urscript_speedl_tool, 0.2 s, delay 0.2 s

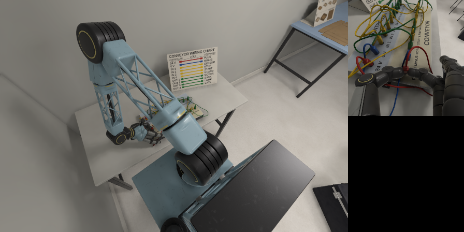R -149 908 464, 57 68 47, 64 0 -77, 6, tips 0 -17 157, 30 93 177, 0 13 160, -30 93 176. Base. Head -37 58. Camera 972, 0 85 53, 100 0 0

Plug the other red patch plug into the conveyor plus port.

speedl(in_tool([-0.015, 0.001, 0.013, 0.00, 0.00, 0.00]), a=5)
rq_move(255)
set_thumb([0.000, 0.013, -0.010])
set_index([0.000, 0.000, 0.000])
set_middle([0.000, -0.023, -0.018])
set_ring([0.000, 0.000, 0.000])
set_base([0.000, 0.000, 0.00])
set_head([0.00, 0.00])
